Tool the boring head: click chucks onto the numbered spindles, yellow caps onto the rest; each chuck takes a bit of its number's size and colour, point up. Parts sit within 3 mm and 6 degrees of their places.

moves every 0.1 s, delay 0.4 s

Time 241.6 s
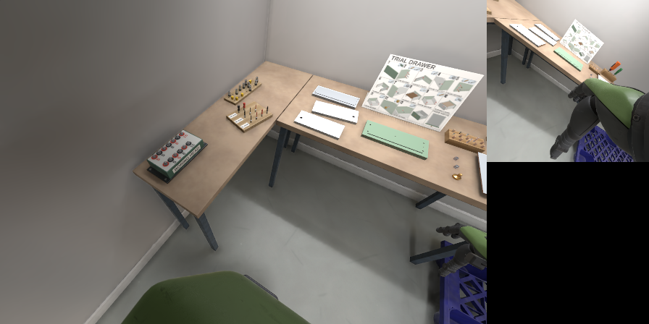C553 R636634277500600500553500585096t515488623i521606624m504606625r487607622e623522219 E532553

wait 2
Ri501500500r500489501
Ri502500500m501500500r500458494
Rm502500500r502436467
Rm502500500r503448447
Ri501500500r502476456
Rr501496478
Rr500499493
Rt500501500i500499500m500499500r500500495
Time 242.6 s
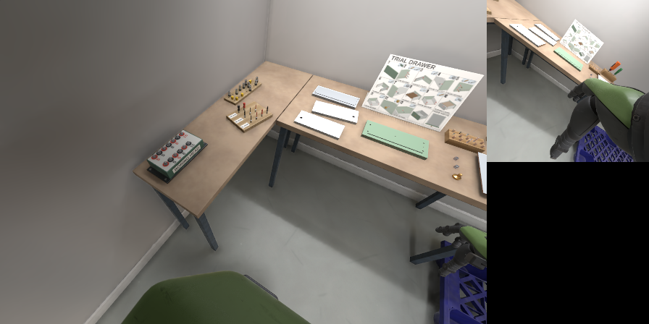C553 R636634277500600500553500585096t515488623i523605624m505606625r488551604e623522219 E532553

R500498500500498500500t500509501i500488501m500491500
R500495500500495500500t500511501i500485501m500488500
R500493500500493500500t500515501i500487500m500488500
R500493500500491500500t500512500i500489500m500488500
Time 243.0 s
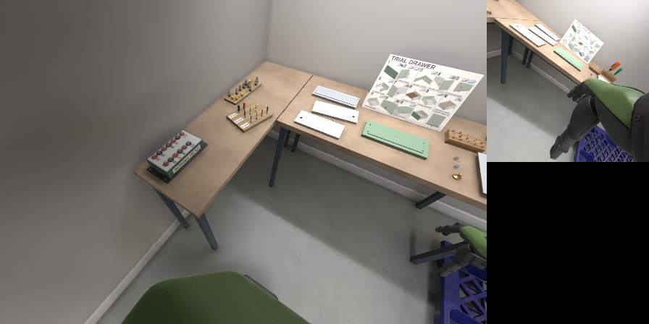C553 R636634277500600500553500585096t515488623i524605624m506606625r490539569e623522219 E532553

R499494500500493500500t500513500i500488500m500488500
Rt500513500i500487500m500488500
Rt500513500i500488500m500488500
Rt500511500i500488500m500488500
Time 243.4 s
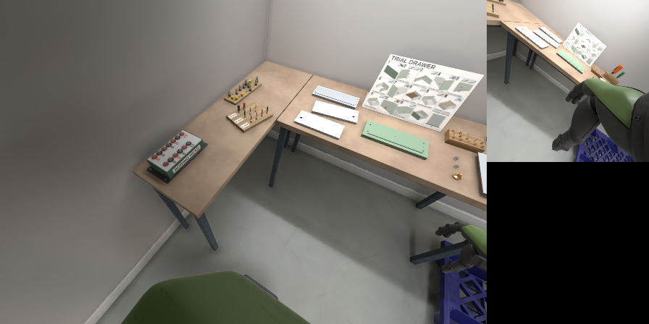C553 R636632277500600500546500589075t515501624i524590625m506594625r490540566e623522215 E532553

R500500500t500509500i500488500m500488500
Rt500509500i500495500m500488500
Rt500510500i500495500m500495500
R501499500500500499500t500503500i500497500m500495500
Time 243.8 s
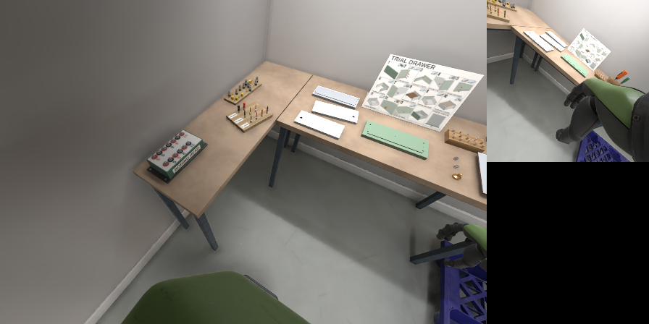C553 R636631277500600500542500591045t515517624i524575625m506579625r490540566e623522213 E532553

R503498499501500498500t500504500m500497500
R506497498502499498500t500503499i500498499m500496499r500500499
R508496497502499497500t501512497i499494499m500494498r500500497
R511494497502499495500t500503499i500498499m500498499r500500499
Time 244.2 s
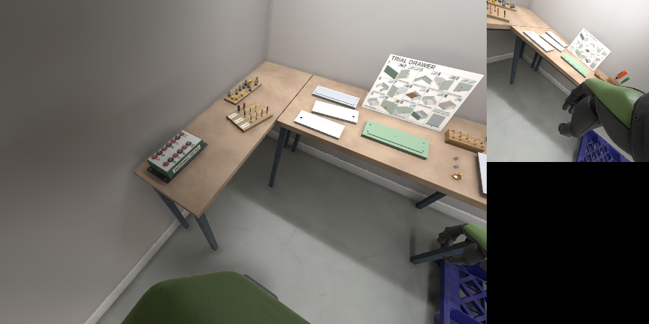C553 R636631277501600500542499591023t515528625i524565626m506567625r490540566e623522213 E532553

R513493496503499494500t501507498i500496499m500497499r500500499
R515492495503500493500t499495502i501503501m500503501r500500502
R516492494504500492500
R517492493504500491500
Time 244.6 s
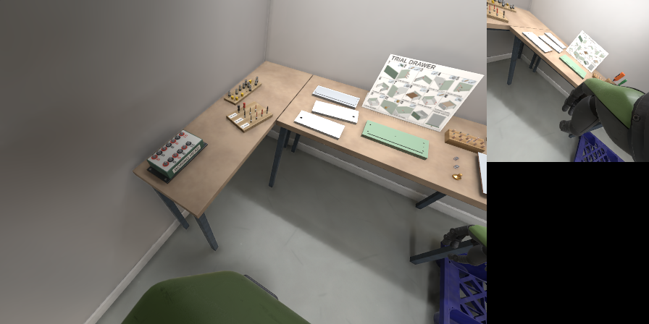C553 R639629276504600503541496591012t516534623i523561625m506561624r490540565e623523208 E532553

R519492492503500490500
R520492490503500489500
R520492489503500488500
R519493488503501488500
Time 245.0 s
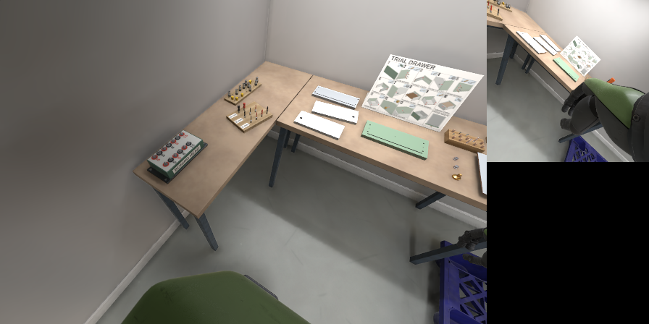C553 R647625274517598509539485591017t515531624i524563625m506563625r490540566e624528198 E532553

R519495487502502488500
R518496487501502488500
R517498487500502487500
R515500487500503487500
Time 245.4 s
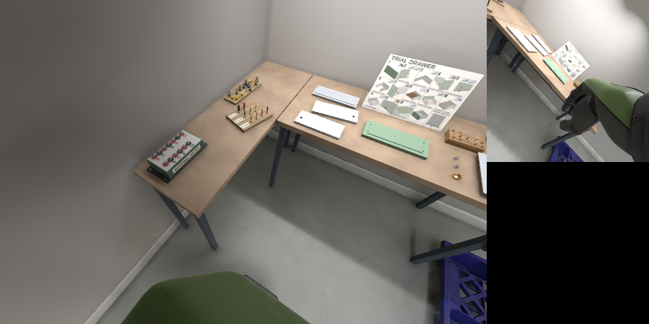C553 R657622269533593513536475590018t515531625i524563626m506564625r490540566e622536185 E532553

R513503488499504488500
R510505489498504489500
R508508492497503490500
R504510495496503491500
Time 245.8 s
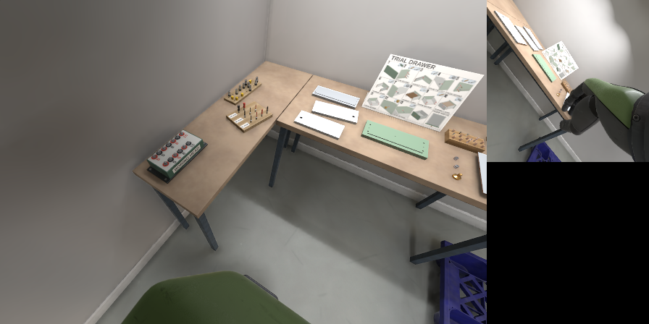C553 R665621264550585512534467588018t515531625i524563626m506564625r490540566e619551173 E532553

R501512498495503492500
R498513502495503494500
R499515505497505497500
R500516507500510501500
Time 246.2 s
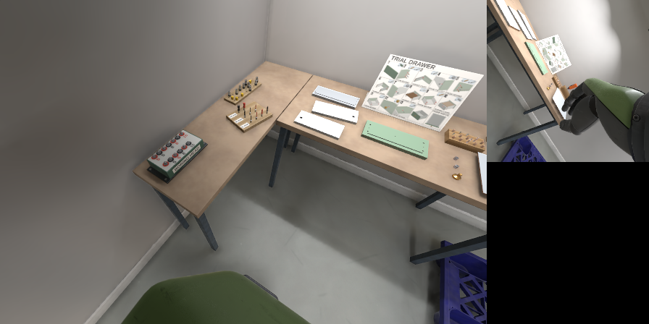C553 R669623260562579507534466588018t515531625i524563626m506564625r490540566e612572167 E532553

R500518510503514506500
R497520515505515510500
R492520522506513512500
R487518530507511513500
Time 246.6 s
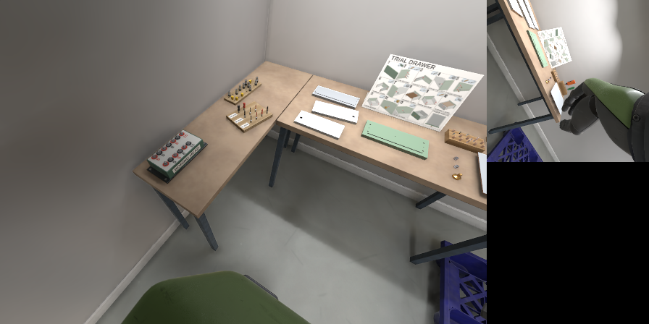C553 R669630261566575497540468586018t515531625i524563626m506564625r490540566e604594171 E532553

R483516537507509514500
R478513544507506514500
R474509549507504515500
R469505553507502515500
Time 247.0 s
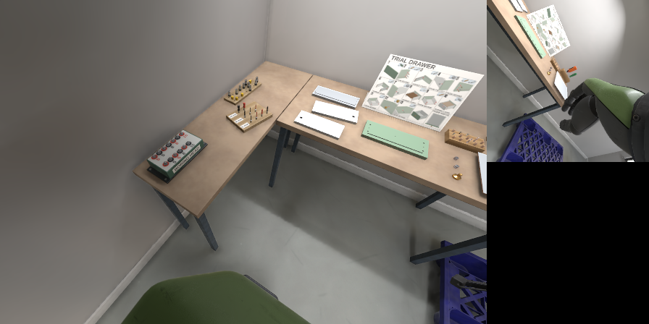C553 R665640269551586492562470573018t515531625i524563626m506564625r490540566e595613188 E532553

R466500555506500514500
R463496556506498514500
R461491556506497513500
R459487555505496512500
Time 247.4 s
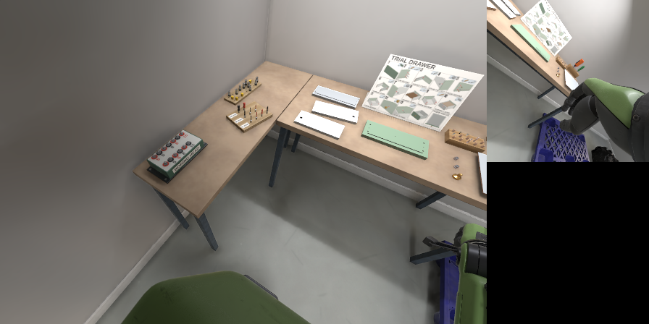C553 R653644290531595498572478566018t515531625i524563626m506564625r490540566e587623212 E532553

R459484552504494511500
R458484547502492509500
R458488540500488506500
R459493534498485503500
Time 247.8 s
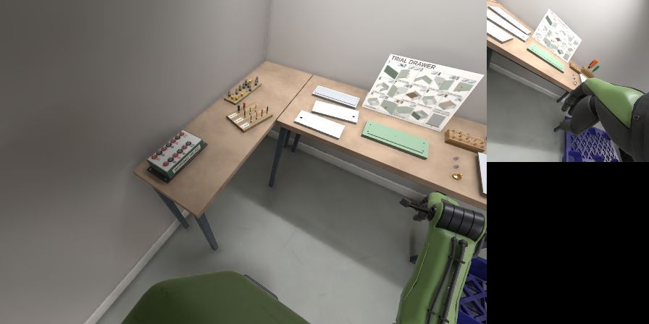C553 R638642311514599506573486567018t515531625i524563626m506564625r490540566e579623235 E532553

R463497528497484501500
R467499522497484499500
R471499518498486499500
R475498515498488499500
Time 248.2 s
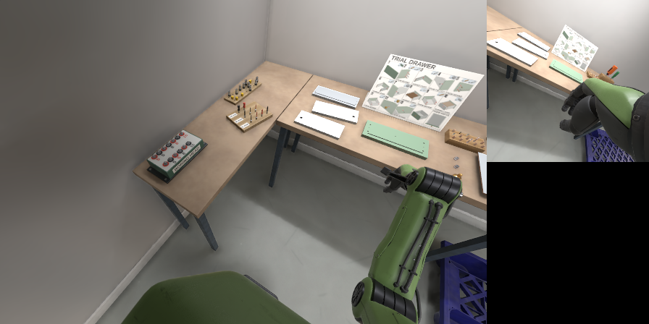C553 R620636330501600508564493577018t515531625i524563626m506564625r490540566e571620251 E532553

R479497513498490499500
R483498510499492499500
R487498507500495500500
R492499504500497500500
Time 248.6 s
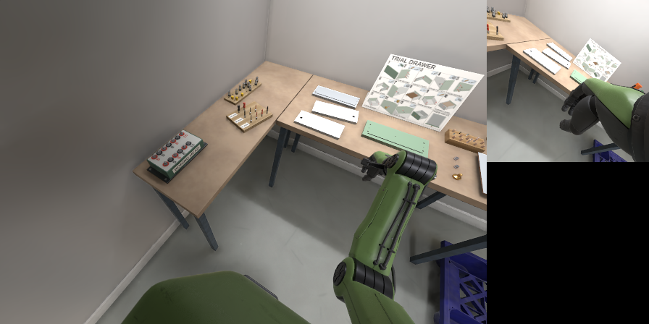C553 R607635339500600504545496589018t515531625i524563626m506564625r490540566e564618258 E532553

hold
hold
hold
B501500500
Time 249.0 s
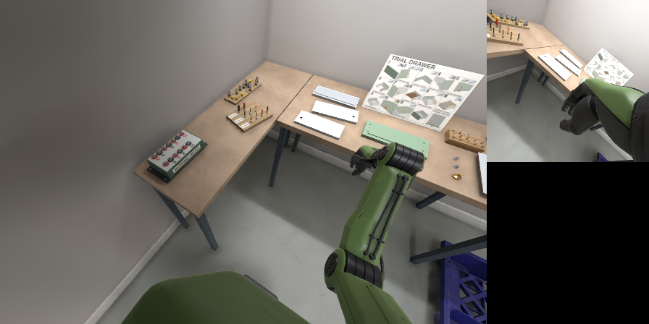C553 R601634343501600503536497593018t515531625i524563626m506564625r490540566e561617261 E532553

B508500500
B518500500
B528500500
B537500500
B546500500
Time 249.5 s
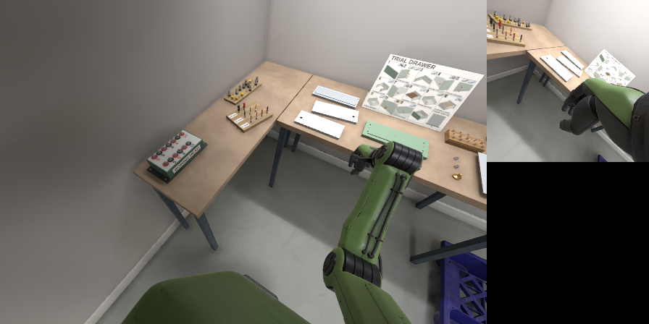C553 R600634344501600503535497594018t515531625i524563626m506564625r490540566e562617261 E532553

B554500500
B560500500
B564500500
B567500500
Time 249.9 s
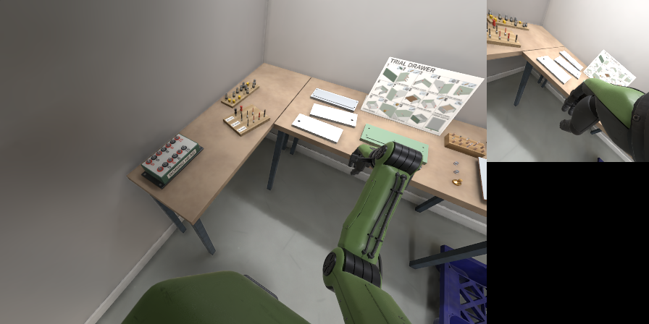C553 R600634343501600503535497594018t515531625i524563626m506564625r490540566e561617261 E532553

B569500500
B568500500
B566500500
B562500500
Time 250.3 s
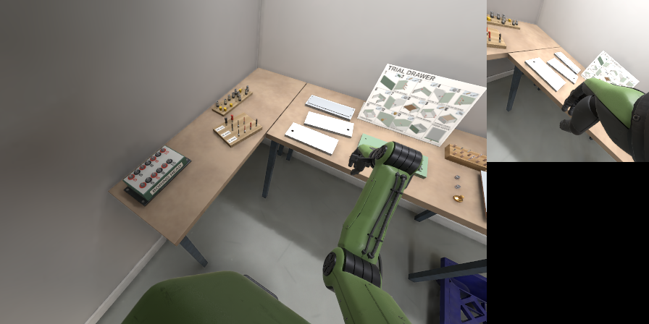C553 R600634343501600503535497594018t515531625i524563626m506564625r490540566e563617264 E532553

B558500500
B551500500
B543500500
B534500500
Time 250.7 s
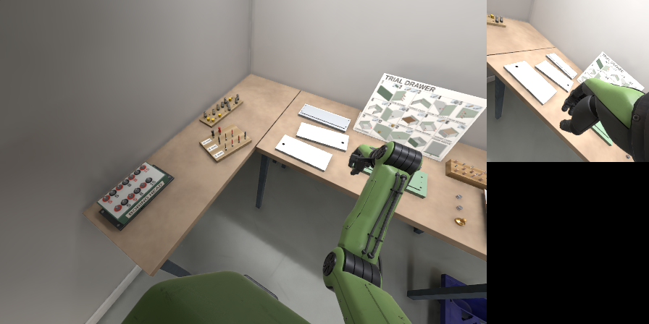C553 R600634343501600503535497594018t515531625i524563626m506564625r490540566e563617263 E532553

B524500500
B514500500
B505500501
B504500507
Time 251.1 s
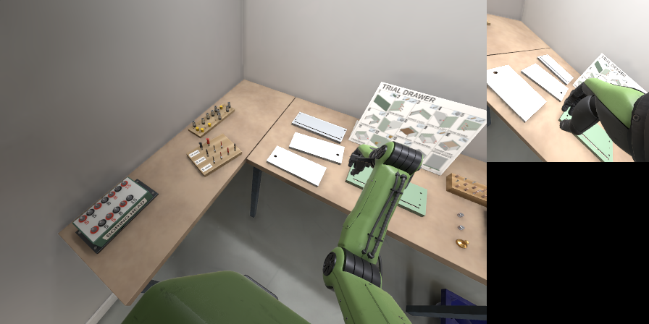C553 R600635343501600503535497594018t515531625i524563626m506564625r490540566e561617261 E532553

B509500516
B516500527
R501503504 B523501537
R500502504 B528501547
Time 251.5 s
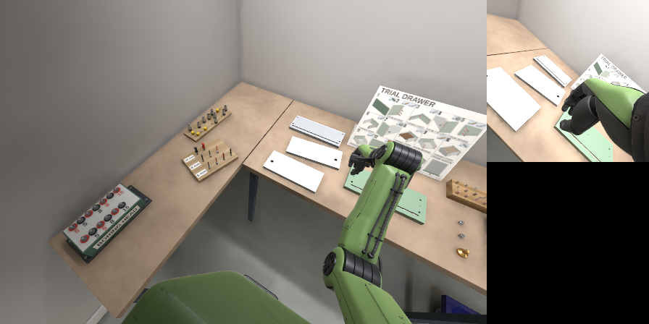C553 R600634343501600503535497594018t515531625i524563626m506564625r490540566e561617261 E532553

B533501554
B536502560
B540502568
R500501502 B544503573
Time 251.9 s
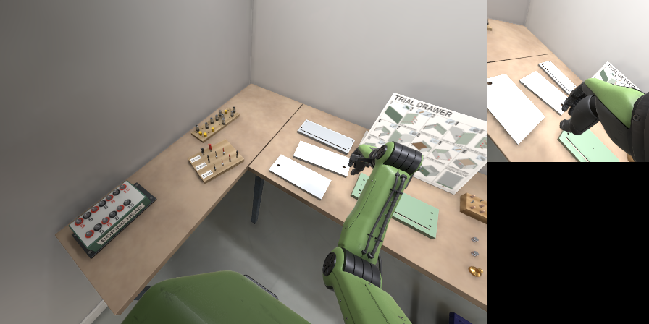C553 R600634344501600503535497594018t515531625i524563626m506564625r490540566e561617261 E532553

B547503576
B548504579
B549504581
R498499500 B550504581
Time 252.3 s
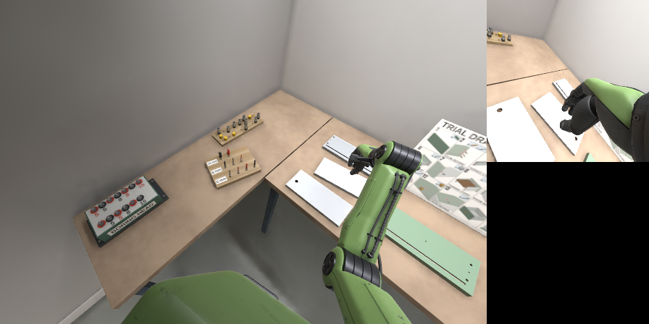C553 R600634344501600503535497594018t515531625i524563626m506564625r490540566e561617265 E532553

B549504579
B547504578
B545503574
B543503568
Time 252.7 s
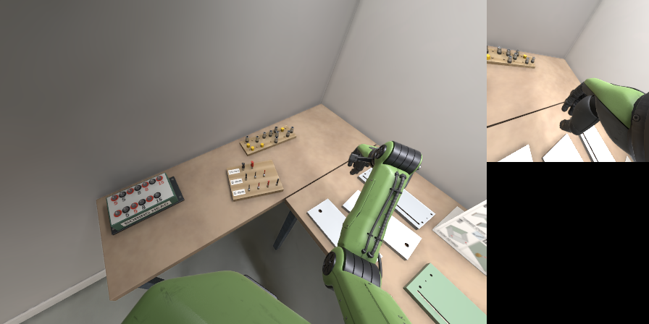C553 R600634344501600503535497594018t515531625i524563626m506564625r490540566e561617265 E532553

B540503565
B535502559
B531502549
R499499498 B526502541
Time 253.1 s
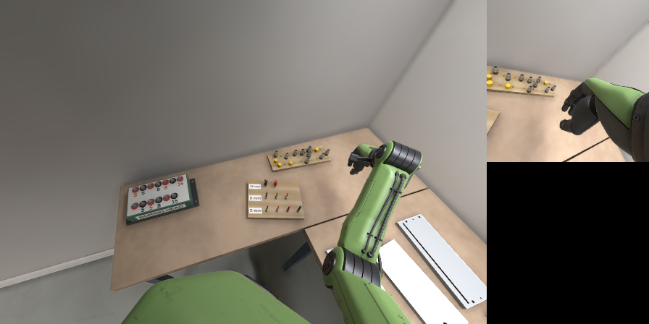C553 R600634344501600503535497594018t515531625i524563626m506564625r490540566e561617261 E532553

B520501533
B514501523
R500499498 B509501514
hold
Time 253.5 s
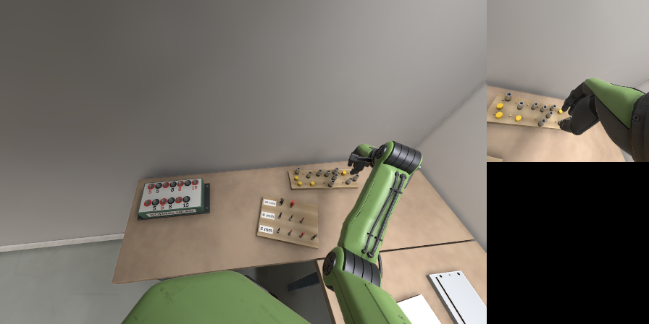C553 R600634344501600503535497594018t515531625i524563626m506564625r490540566e561617263 E532553

R500499498
hold
hold
hold
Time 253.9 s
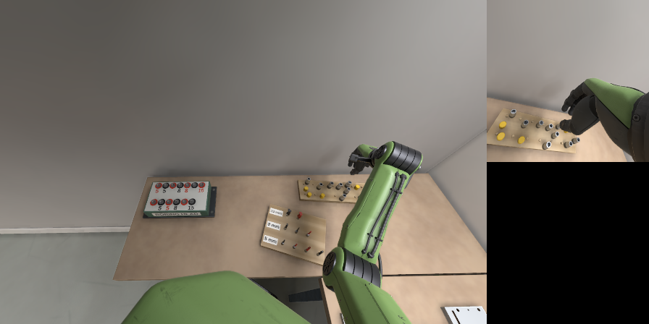C553 R600635343501600503535497594018t515531625i524563626m506564625r490540566e561617260 E532553

hold
hold
hold
R506503499500502500500
